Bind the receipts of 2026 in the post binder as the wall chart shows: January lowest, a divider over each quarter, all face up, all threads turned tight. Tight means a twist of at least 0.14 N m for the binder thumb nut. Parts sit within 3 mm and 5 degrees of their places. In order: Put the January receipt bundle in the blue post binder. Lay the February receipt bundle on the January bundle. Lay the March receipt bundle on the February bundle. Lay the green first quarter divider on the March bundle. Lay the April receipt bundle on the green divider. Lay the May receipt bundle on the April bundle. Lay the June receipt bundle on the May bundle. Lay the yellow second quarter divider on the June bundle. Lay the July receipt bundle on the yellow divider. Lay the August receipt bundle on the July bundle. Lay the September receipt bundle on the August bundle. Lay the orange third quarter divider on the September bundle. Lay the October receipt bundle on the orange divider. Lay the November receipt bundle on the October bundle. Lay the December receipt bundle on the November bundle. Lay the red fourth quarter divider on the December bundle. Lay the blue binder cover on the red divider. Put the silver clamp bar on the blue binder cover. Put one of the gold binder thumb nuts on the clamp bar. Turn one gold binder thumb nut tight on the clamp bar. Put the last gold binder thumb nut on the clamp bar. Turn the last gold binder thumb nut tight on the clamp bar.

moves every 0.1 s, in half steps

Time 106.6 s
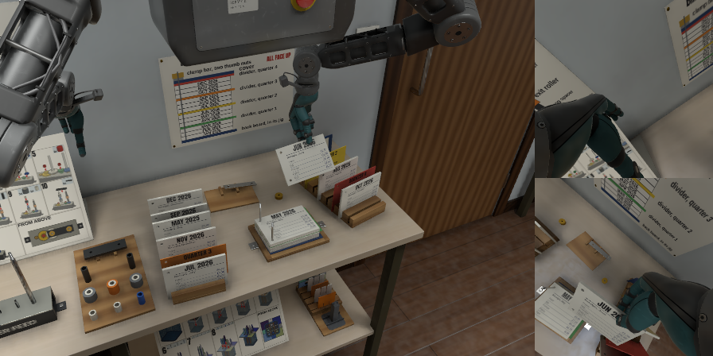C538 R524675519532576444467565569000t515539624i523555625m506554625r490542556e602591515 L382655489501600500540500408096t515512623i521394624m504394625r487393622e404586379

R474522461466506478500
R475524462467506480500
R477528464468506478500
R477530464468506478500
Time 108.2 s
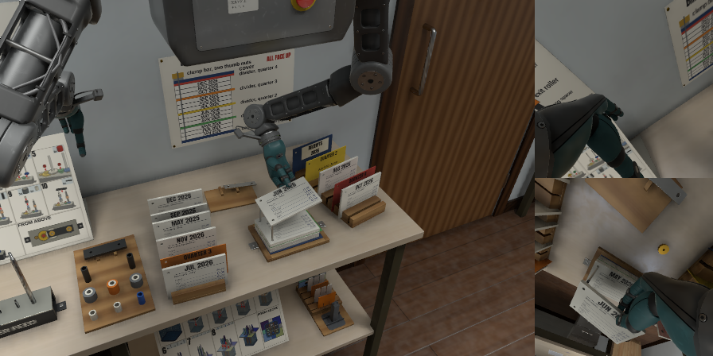C538 R511695495541503409511599509000t515539624i523555625m506554625r490542556e559618511 L382655489501600501540500408096t515512623i521394624m504394625r487393622e404586379

hold
R500504500494502503500
R501506499489502506500
R501506499
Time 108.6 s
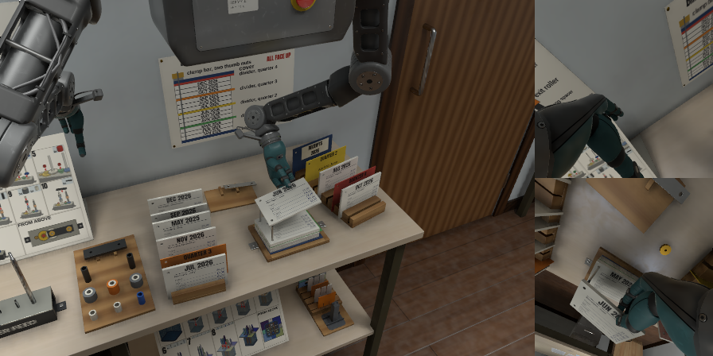C538 R511696494541501409510599505000t515539624i523555625m506553625r490543556e559618511 L382655489501600501540500408096t515512623i521394624m504394625r487393622e404586379

R500506500
R501508501
R501512501
R501516501
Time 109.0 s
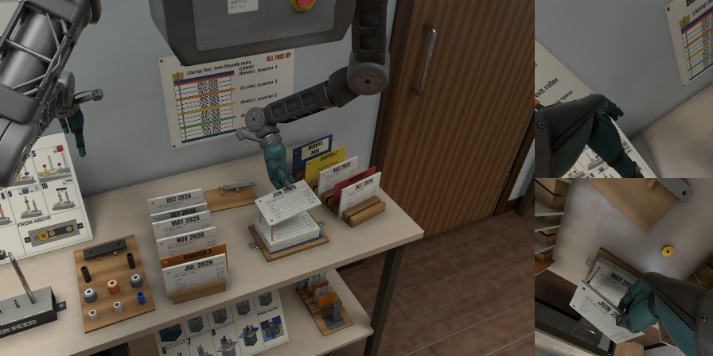C538 R511697494541500409509600504000t515539624i522555625m506554625r490543556e558618511 L382655489501600501540500408096t515512623i521394624m504394625r487393622e404586379

R499518501t500523490m500490494
hold
R500504500
hold
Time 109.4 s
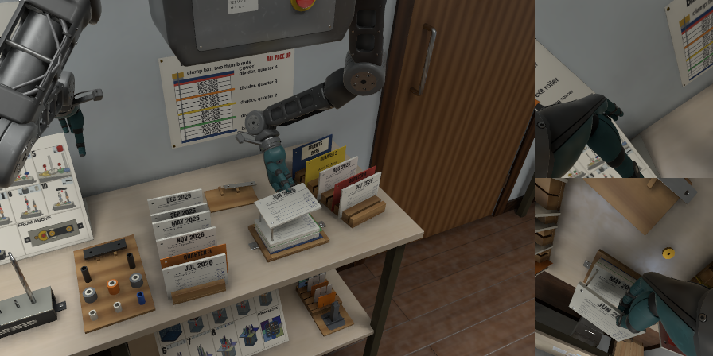C538 R511700495541500409509600504000t515539624i522555625m507554625r490543556e556619511 L382655489501600501540500408096t515512623i521394624m504394625r487393622e404586379

hold
hold
R500522500
R500544500t501517493i499493497m499493496
R499546501t500506498i500498499m499497499
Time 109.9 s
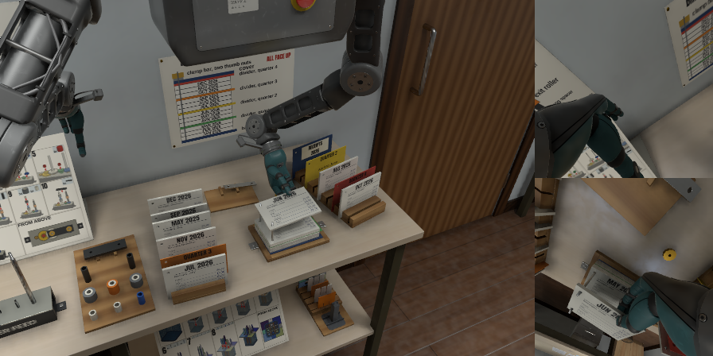C538 R511704494540500409509600504001t515539624i523554625m507554625r490543556e552619511 L382655489501600500540500408096t515512623i521394624m504394625r487393622e404586379

R499534501t500499500i500501500m500501500
R500520500t500497500i500503500m500503500
R500508500t500496500i500505500m501504500
Rm500503500
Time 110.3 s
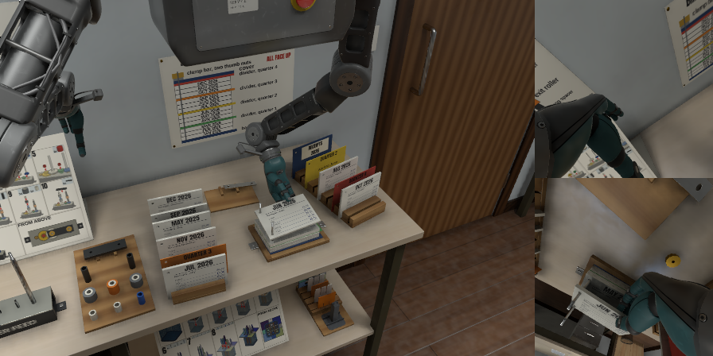C538 R511709494541500409509600504006t515536625i523557625m507557625r490543556e548619512 L382655489501600500540500408096t515512623i521394624m504394625r487393622e404586379

Ri500501500m500502500
Ri500499500
hold
R499500504
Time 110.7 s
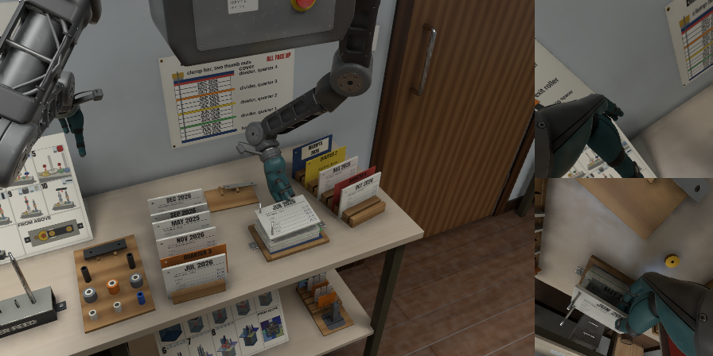C538 R511708495541500409509600504011t515534625i523559625m507560625r490543556e548619512 L382655489501600501540500408096t515512623i521394624m504394625r487393622e404586379

R496498510
R491496519
R488496527
R487490531
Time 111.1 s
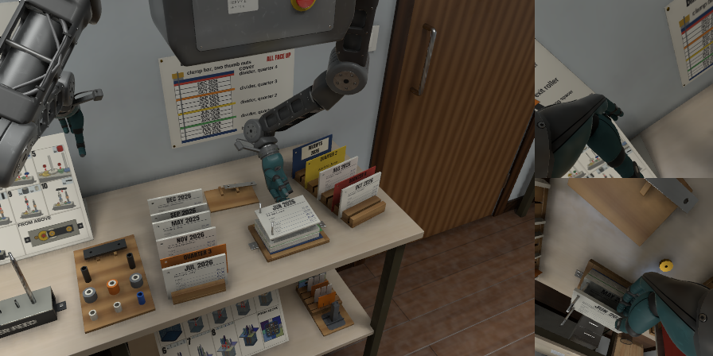C538 R509708499541500409509600504011t515534625i523559625m507560625r490543556e546619513 L381655489501600501540500408096t515512623i521394624m504394625r487393622e404586379

R485478536
R487476529t500499500r500499503
R493486516i500501501m499501501r500498506
Ri501502501r500497507
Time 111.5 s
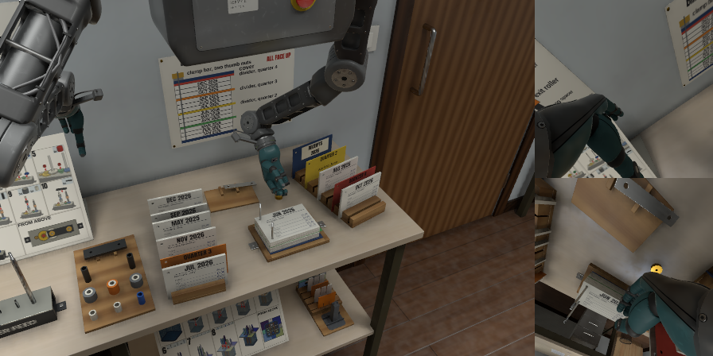C538 R507704503541500409509600504012t515533625i523559625m507560625r490542560e545618516 L382655489501600501540500408096t515512623i521394624m504394625r487393622e404586379

Rm499501500r500498506
Rr500499504
R500496500501500501500t500503499i500499499m500499499r500500503
R499478501512498508500t500502500i500498500m500498500
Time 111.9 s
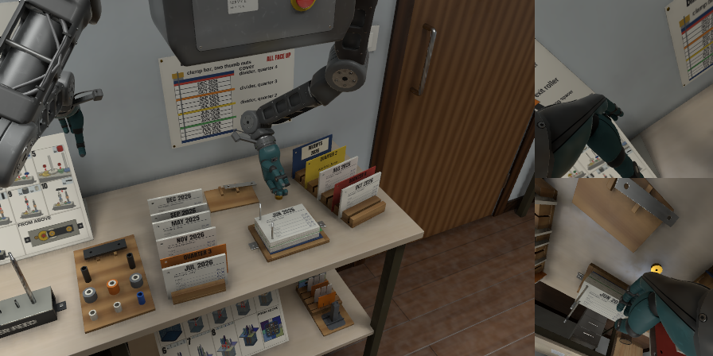C538 R507704503541501409508600504012t515533624i524560625m506560625r490540565e546618516 L381655489501600501540500408096t515512623i521394624m504394625r487393622e404586379

R499458501524496515500
R499446501532494519500
R499446501533496520500e590482495
R502448504532496522500
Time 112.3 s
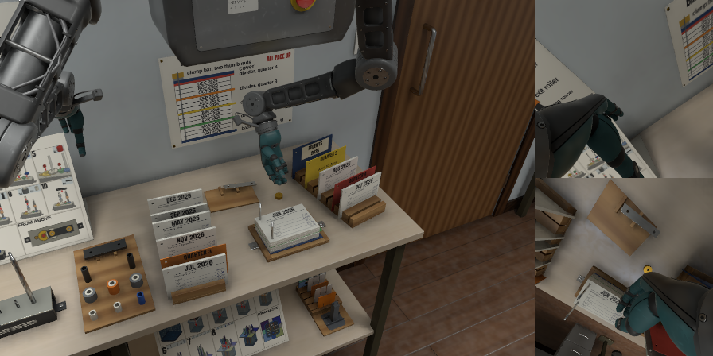C538 R506694505542528414494596528009t515535625i524558626m506559625r490540566e563616514 L381655489501600501540500408096t515512623i521394624m504394625r487393622e404586379

R509454508532494522500
R514460514533494518500
R519468521534494513500
R527476526534492511500
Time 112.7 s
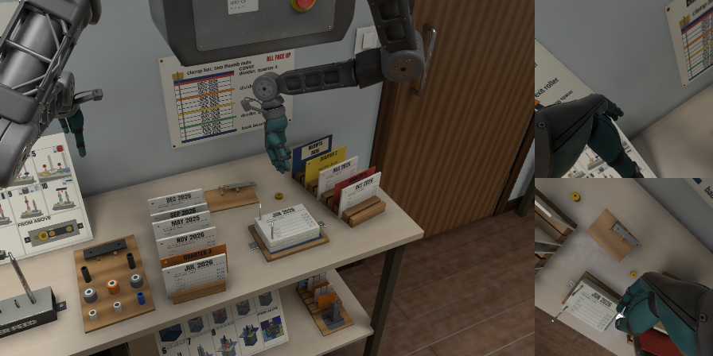C538 R509688508541550423482587547009t515535625i524558626m506559625r490540566e577611514 L382655489501600501540500408096t515512623i521394624m504394625r487393622e404586379

R535484530534490508500
R540490533536490506500
R543494536537492505500
R546496539538492506500
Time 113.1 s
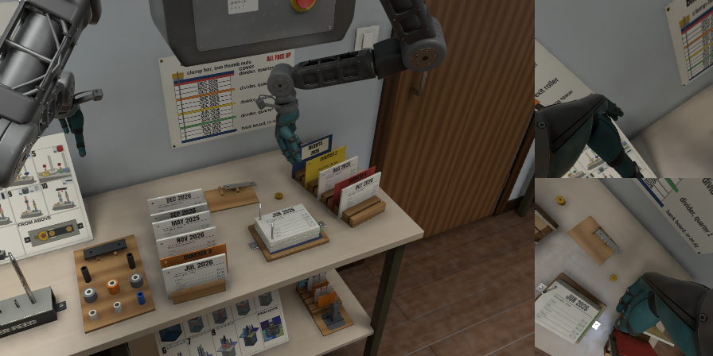C538 R518686516543571444474569568009t515535625i524558626m506559625r490540566e588604514 L382655489501600501540500408096t515512623i521394624m504394625r487393622e404586379

R546496539537492508500
R548498540534492513500
R548498540532492519500
R548498540529494525500
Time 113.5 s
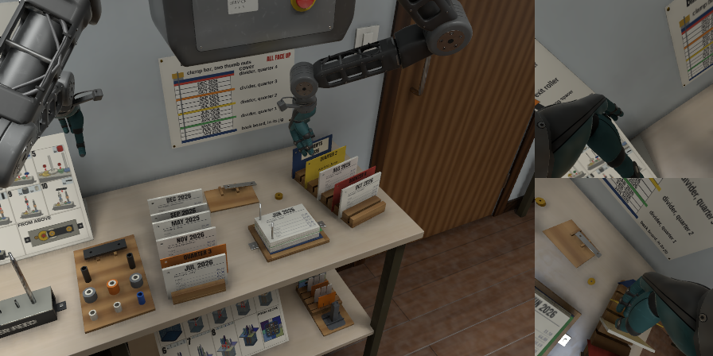C538 R526687524538585463465550579009t515535625i524558626m506559625r490540566e599594514 L381655489501600501540500408096t515512623i521394624m504394625r487393622e404586379

R546496539525494529500
R546498539523492531500
R548498540525492529500
R548500540525494529500
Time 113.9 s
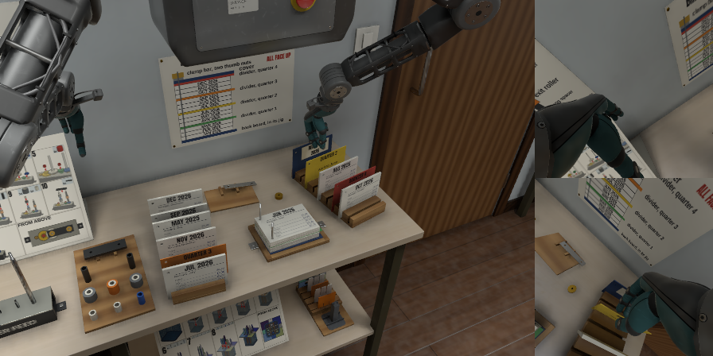C538 R535686533522596481453527584009t515535625i524558626m506559625r490540566e610579515 L382655489501600501540500408096t515512623i521394624m504394625r487393622e404586379

R548502537525494529500
R543512536526492528500
R540524533527492526500
R536536529530494523500e505514463
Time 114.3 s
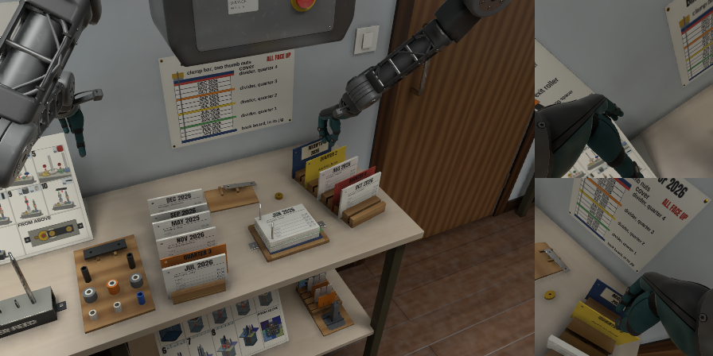C538 R544689543501600502445499583009t515535625i524558626m506559625r490540566e615571513 L382655489501600501540500408096t515512623i521394624m504394625r487393622e404586379

R533542523529494519500
R520532514520496514500
R509516505
R500502503
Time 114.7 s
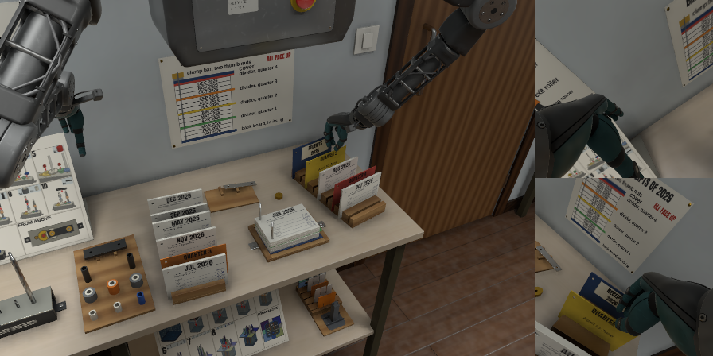C538 R547695546493599513444485581009t515535625i524558626m506559625r490540566e614576506 L382655489501600501540500408096t515512623i521394624m504394625r487393622e404586379

hold
hold
R500506500
R501514499501502501500
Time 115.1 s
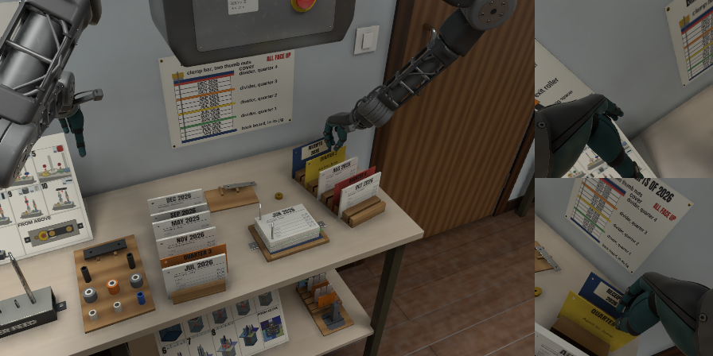C538 R547695546493599513444485581009t515535625i524558626m506559625r490540566e614576506 L382655489501600501540500408096t515512623i521394624m504394625r487393622e404586379

R500524497
R500528497
R500526500
R500520500
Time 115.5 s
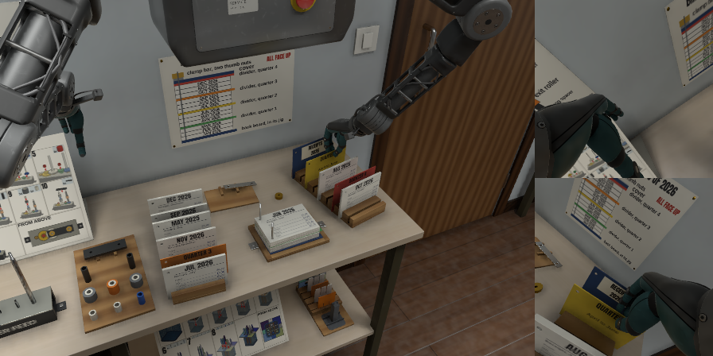C538 R548701545492599514444484582009t515535625i524558626m506559625r490540566e612581503 L381655489501600501540500408096t515512623i521394624m504394625r487393622e404586379

R500512500
R500508500
hold
hold
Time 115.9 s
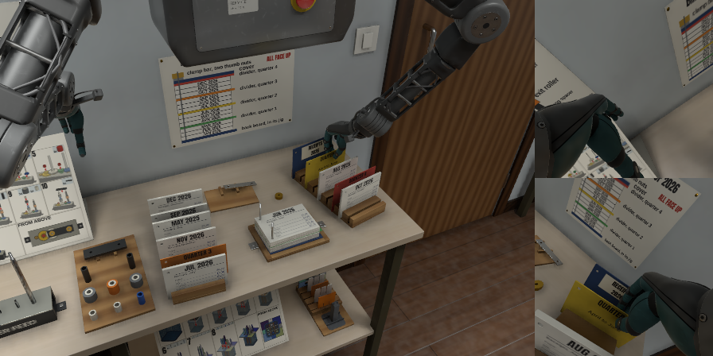C538 R548702545492599514444484582009t515535625i524558626m506559625r490540566e611582503 L382655489501600501540500408096t515512623i521394624m504394625r487393622e404586379

hold
Rt500506500i500494500m500495500
hold
Rt500506500i500494500m500495500
Rt500504499
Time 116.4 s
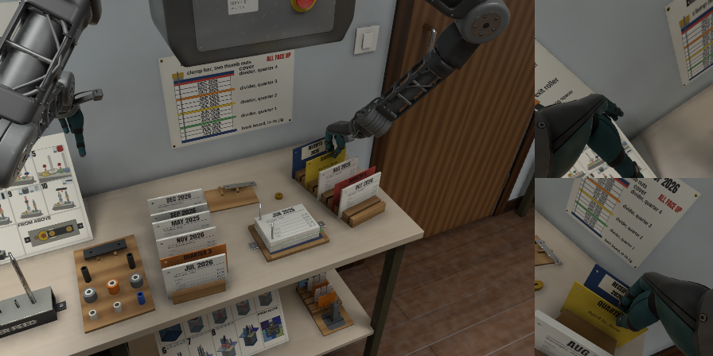C538 R548702545492599514444484582000t515539625i524554626m506554625r490540566e611582503 L382655489501600501540500408096t515512623i521394624m504394625r487393622e404586379

Rt501510497i499495498m500497498r500500499
Rt502518493i498491496m499493496r500500497
Rt503523489i497488494m499490494
Rt503522490r500500497
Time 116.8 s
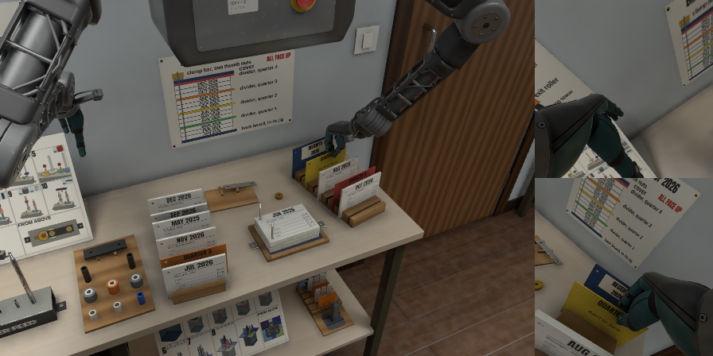C538 R548702545493599514444484582000t515541624i525553625m506553625r490540563e611582503 L382655489501600501540500408096t515512623i521394624m504394625r487393622e404586379

Rt503522490i496488495m499490495r500500497
R500496500
R500478500r500500497
R500454500
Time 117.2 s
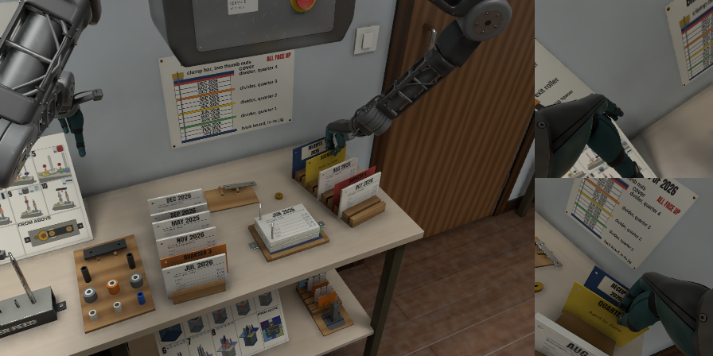C538 R548699545492599514445484582000t514541624i523553626m505553625r490540560e612581503 L381655489501600501540500408096t515512623i521394624m504394625r487393622e404586379

R501422501t503522491r500501497
R501398501
R503384503
R499390499499500499500i498487495r500501498
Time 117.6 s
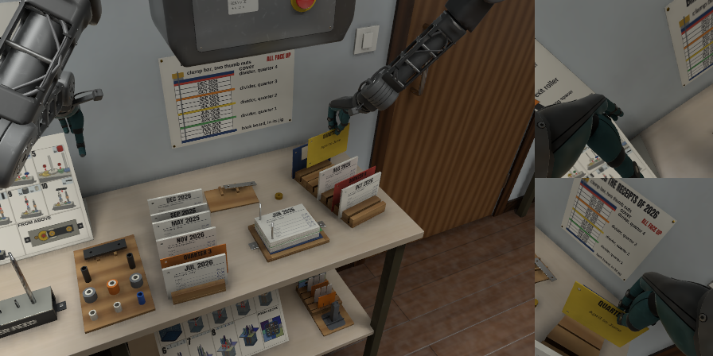C538 R548679545493599514444484582000t514542624i523553626m505553625r490541558e617564513 L382655489501600501540500408096t515512623i521394624m504394625r487393622e404586379

R484424485488504492500
R471464470476506485500
R464492457468506481500
R461500454468506478500
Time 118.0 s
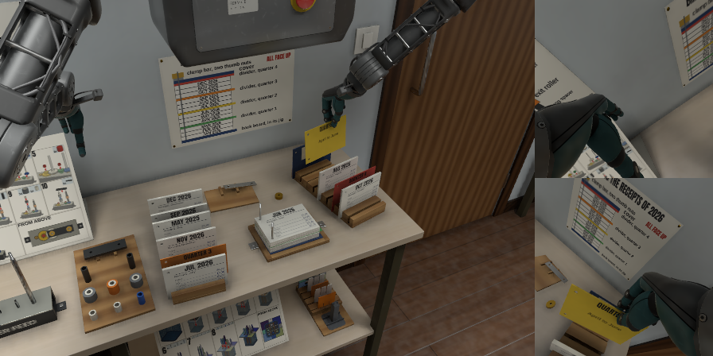C538 R544672540502600501446500584000t514541624i525552626m505553625r490542556e617555520 L381655489501600501540500408096t515512623i521394624m504394625r487393622e404586379

R459504453467508477500
R458506451466508478500
R461508454466506478500
R462508453464506477500
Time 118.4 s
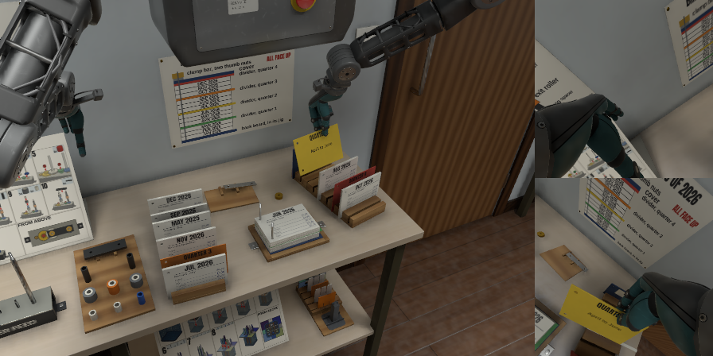C538 R535673528518595474454531583000t514541624i525552626m505553625r490542556e615568515 L382655489501600500540500408096t515512623i521394624m504394625r487393622e404586379

R462510453464506477500
R464512454466506478500
R464514457466506478500e453582491
R465516458467506477500
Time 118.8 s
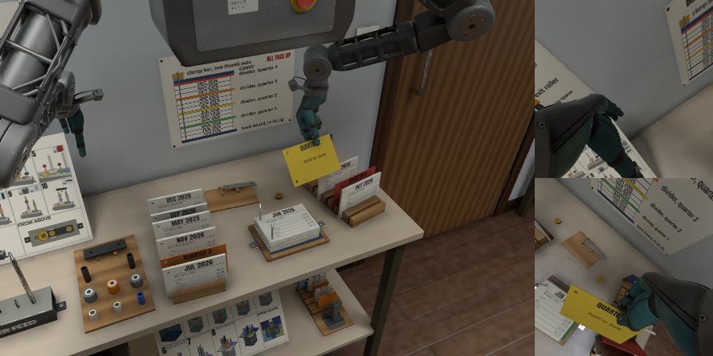C538 R528675518531582451465558574000t514541624i525552626m505553625r490542556e608584512 L382655489501600500540500408096t515512623i521394624m504394625r487393622e404586379

R467518463467508477500
R468520461465508475500
R469524465467508477500
R469526465467508477500
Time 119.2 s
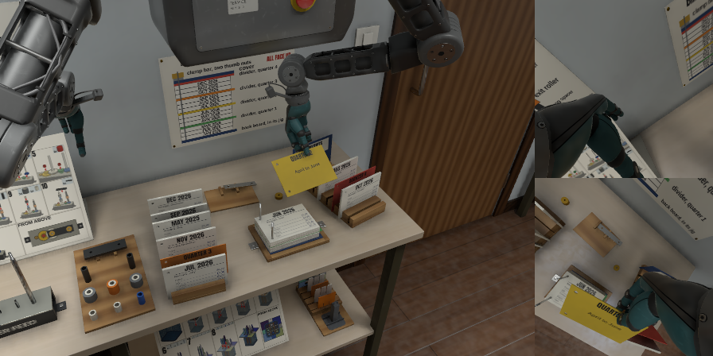C538 R522679509539562432480578560000t514541624i525552626m505553625r490542556e596599510 L381655489500600500540500408096t515512623i521394624m504394625r487393622e404586379

R472528465468508475500
R472528465468506475500
R472530468467506477500
R474532467467508477500
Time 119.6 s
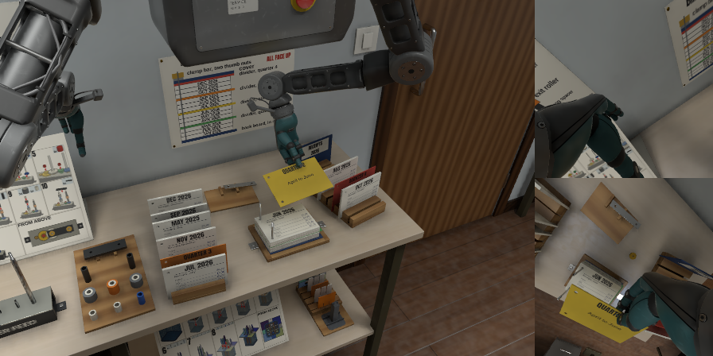C538 R518683502544540419495590543000t514541624i525552626m505553625r490542556e581610509 L381655489501600500540500408096t515512623i521394624m504394625r487393622e404586379

R475534468468508478500
R478536468470508477500
R481546474474506481500
R484550479481504488500
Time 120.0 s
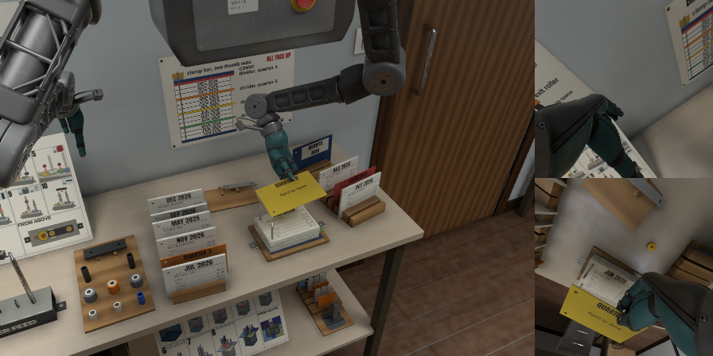C538 R512691495543513411513597520000t514541624i525552626m505553625r490542556e567617508 L381655489501600500540500408096t515512623i521394624m504394625r487393622e404586379

R491536489490502493500
hold
Rt504523490i496488494r500501500
hold
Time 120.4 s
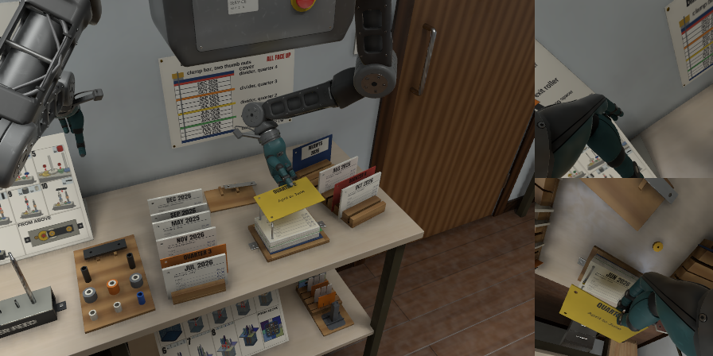C538 R512694494543509410515597517000t514541624i525551625m505553625r490543556e561618508 L382655489501600501540500408096t515512623i521394624m504394625r487393622e404586379

hold
R501502501507502487500
R503504503509504476500
R500504503507502479500
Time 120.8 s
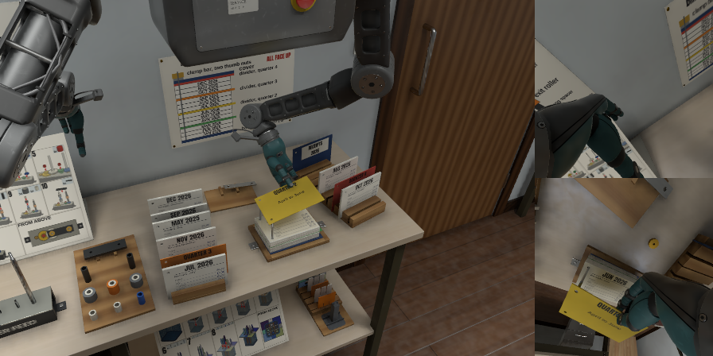C538 R512694494542509410525595521000t514541624i524551625m505553625r490543556e560619508 L381655489501600500540500408096t515512623i521394624m504394625r487393622e404586379

R499504501
R500508500501500499500
R500512500
R500516500
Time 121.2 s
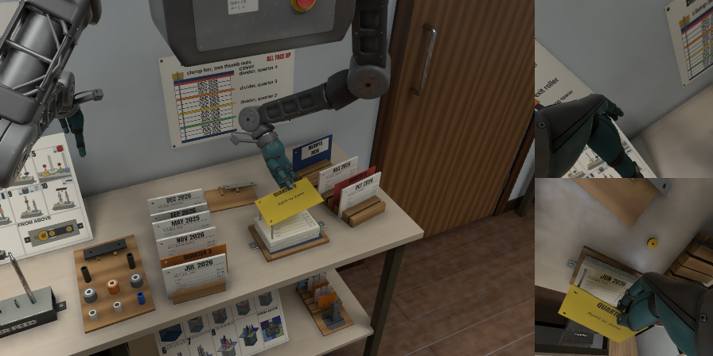C538 R512696494542508410527594521000t514541624i524551625m505554625r490543556e558619508 L382655489501600501540500408096t515512623i521394624m504394625r487393622e404586379

R500518503
hold
hold
R500500500t505523490m500488494
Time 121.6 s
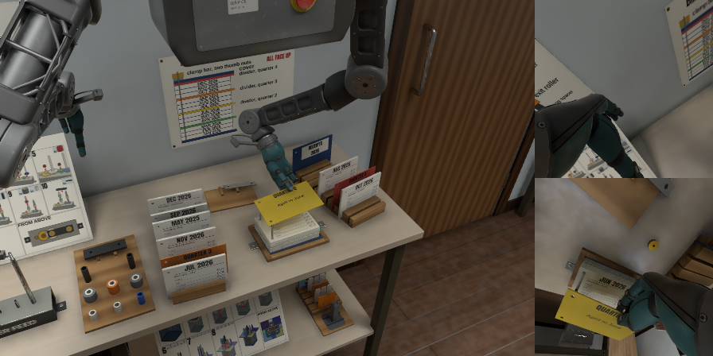C538 R512698495542508410527594521000t514541624i524551625m505554625r490543556e556619508 L382655489501600501540500408096t515512623i521394624m504394625r487393622e404586379

hold
hold
R501500499500498500500
R501500499500496500500
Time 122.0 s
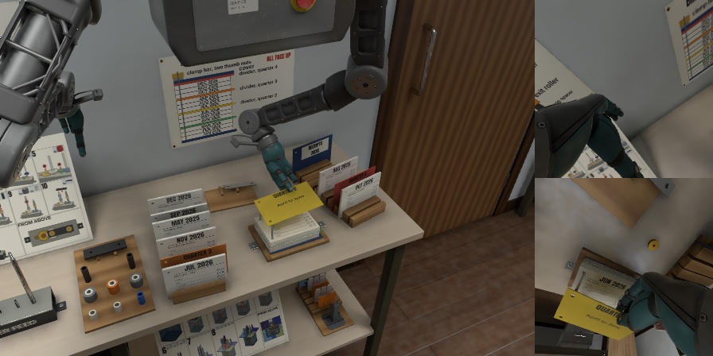C538 R512698494543508410527594521000t515541624i524551625m507554625r490543556e556619508 L382655489501600501540500408096t515512623i521394624m504394625r487393622e404586379

R503500497
hold
R504500498
R503502503
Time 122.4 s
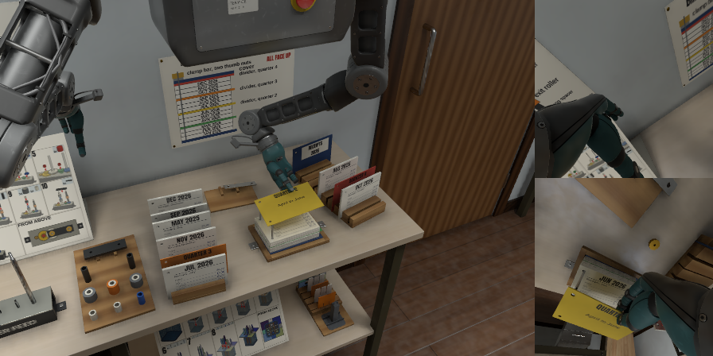C538 R513698494544508410527594522000t515541624i524551625m507554625r490543556e557619508 L381655489501600501540500408096t515512623i521394624m504394625r487393622e404586379

R500502506
R497502506
R496500502
R497502497
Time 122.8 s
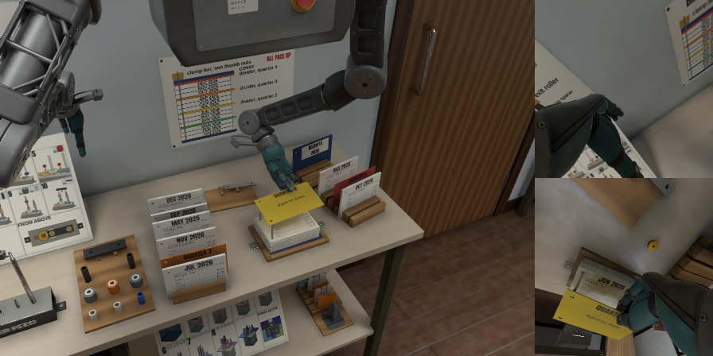C538 R512698495544508410527594522000t514541624i524551625m507554625r490543556e556619508 L382655489501600501540500408096t515512623i521394624m504394625r487393622e404586379

Rt506523490
R501502499
R501502499
hold
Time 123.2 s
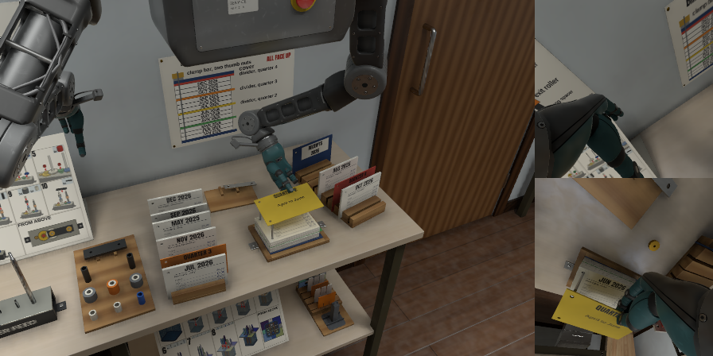C538 R512699494544508410526594522000t515541624i524551625m507554625r490543556e556619508 L382655489501600501540500408096t515512623i521394624m504394625r487393622e404586379

hold
hold
R500500500501496499500
R500500500501492499500
R501500499
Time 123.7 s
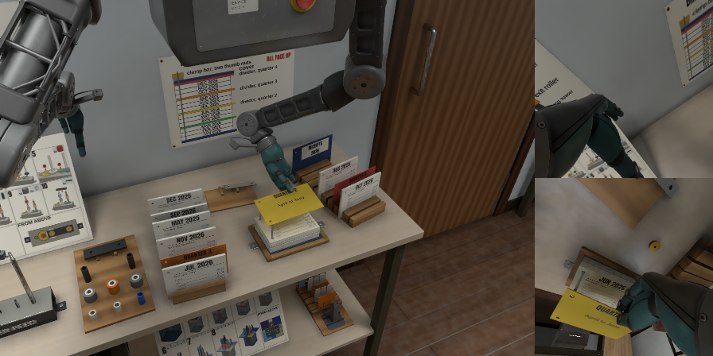C538 R512699494547509412526594523000t515541624i524550625m507554626r490543556e555620508 L381655489501600501540500408096t515512623i521394624m504394625r487393622e404586379

R503500494i496490496m498487493
R506500497
R503502503
R500502508
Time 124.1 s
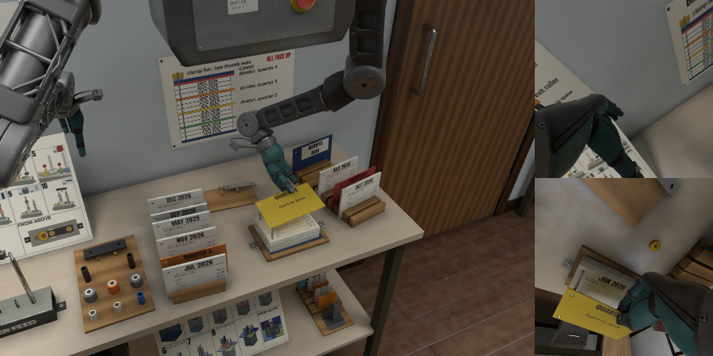C538 R513699494547509412526594523000t515541624i522551625m508554625r490543556e555620508 L381655489501600501540500408096t515512623i521394624m504394625r487393622e404586379

R497502509
R497500503
R496500499
R500502497
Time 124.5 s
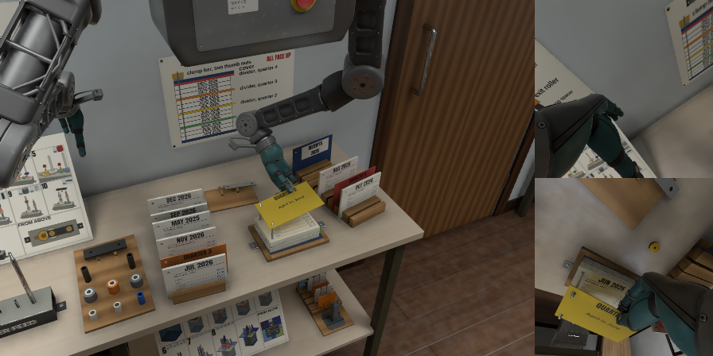C538 R512699495547509412526594523000t516541624i522552625m508553625r490543556e555620509 L382655489501600501540500408096t515512623i521394624m504394625r487393622e404586379

R503504497
hold
R503500500
hold
Ri499490496m497488493
hold
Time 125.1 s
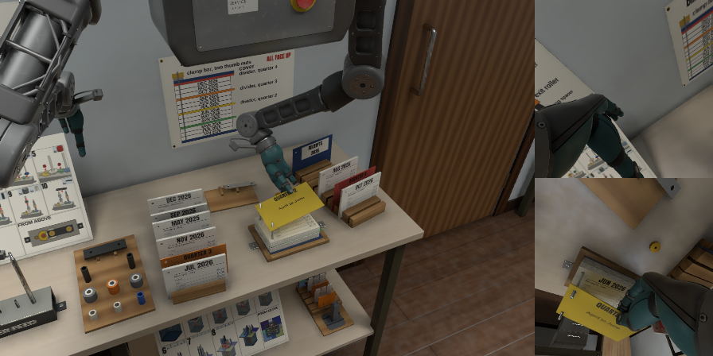C538 R512700494547509412526594523000t516541624i524552625m508553625r490543556e555620508 L381655489501600501540500408096t515512623i521394624m504394625r487393622e404586379

R501510501
R501526501
R501536501t502512496i498495498m498493497
R500532500t501500500i500501500m500499500
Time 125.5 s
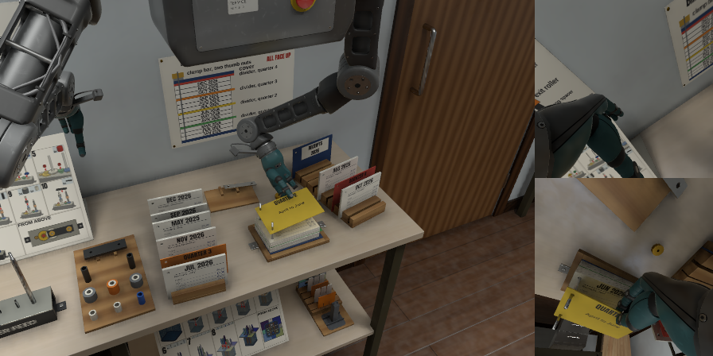C538 R513704495547508412526594523000t516541625i524551625m507554625r490543556e552620509 L381655489501600500540500408096t515512623i521394624m504394625r487393622e404586379

R500520500t500498500i500503500m500502500
R500510500t501496500i500505500m501504499
Rt500494499i500510500m500507499r500499502
R500500500t500494499i500507500m499506499r500499505
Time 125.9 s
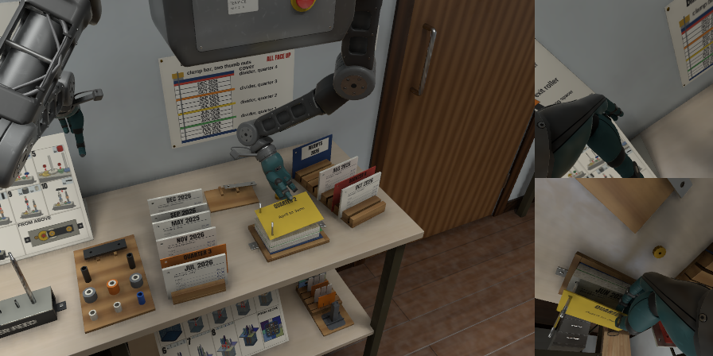C538 R513707495547508412526594523009t516535624i524558625m508560625r490542557e549620509 L382655489501600501540500408096t515512623i521394624m504394625r487393622e404586379

Rt499496500m499503500r500499505
Rt499499500r500499506
R499500501r500499505
R496500507r500499504
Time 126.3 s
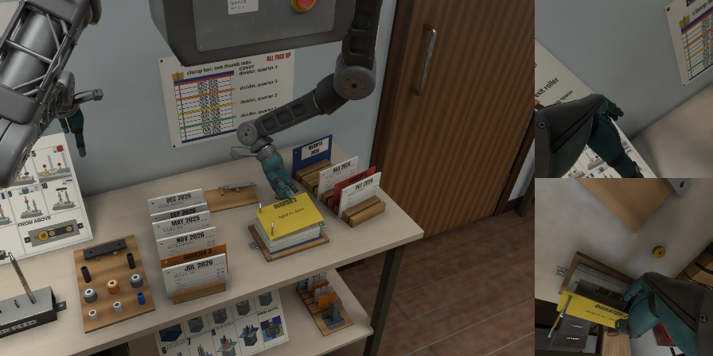C538 R513707495547508412526594523013t515533624i524560625m507562625r490541564e550620509 L382655489501600501540500408096t515512623i521394624m504394625r487393622e404586379

R492498514
R489496523
R488494530
R487484534
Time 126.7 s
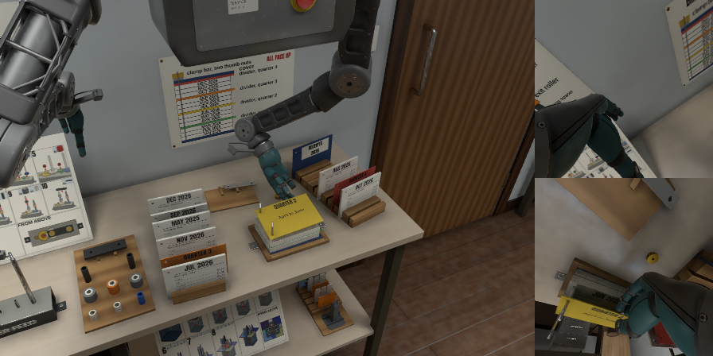C538 R510706500547509412526594523013t515533624i524561625m507562625r490541565e547620511 L382655489501600501540500408096t515512623i521394624m504394625r487393622e404586379

R485474533m499499500
R491480521
hold
R500500500
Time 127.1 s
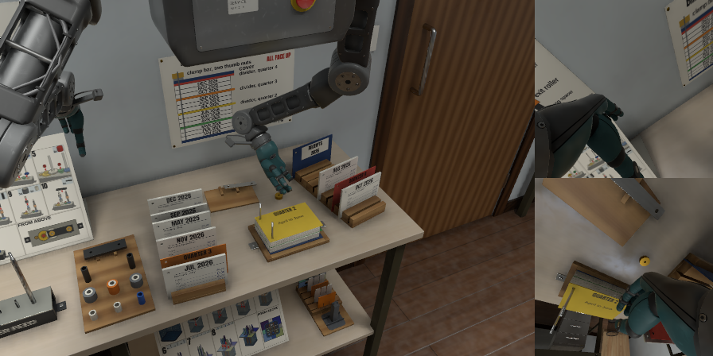C538 R509702503547509412526594523013t515533624i524561625m506561625r490541565e547619513 L382655489501600501540500408096t515512623i521394624m504394625r487393622e404586379

R500500500
hold
R500490500506498506500
R499470501517498514500
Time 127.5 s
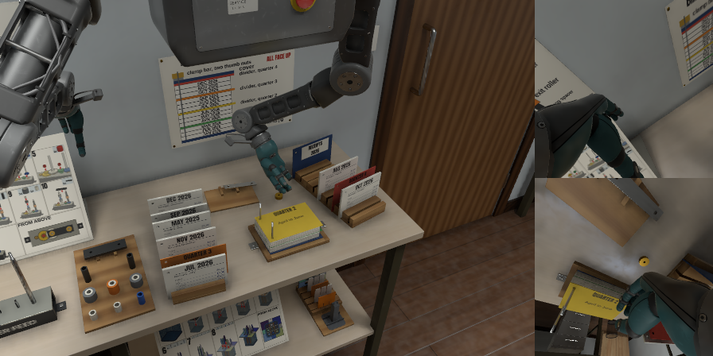C538 R509702503547510412525594524013t515533624i524561625m506561625r490541565e548619513 L381655489501600501540500408096t515512623i521394624m504394625r487393622e404586379

R499454501527498521500e583488494
R500448503530500523500
R497448500530500523500
R494452494529500522500
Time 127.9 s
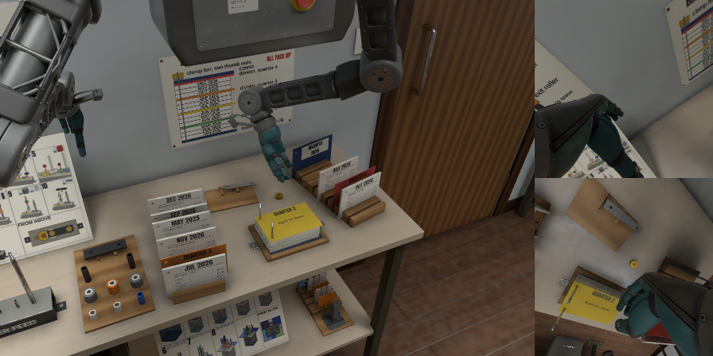C538 R508692504544538419509588546013t515533624i524561625m506561625r490541566e565616511 L382655489501600501540500408096t515512623i521394624m504394625r487393622e404586379

R487458482530498521500
R479466467533496518500
R468474447534496513500
R459484430534496511500
